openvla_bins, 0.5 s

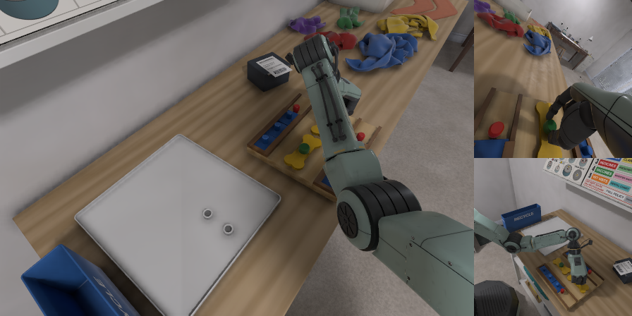R 276 -127 754, 4 63 77, 92 -32 22, 8, tips 7 36 149, 30 73 150, 8 54 84, -13 50 75. Base. Camera 573, -3 -63 -78

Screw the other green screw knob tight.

128 128 128 128 128 128 0 128 117 129 123 140 130 128 128 128 128 128 128 128 128 128
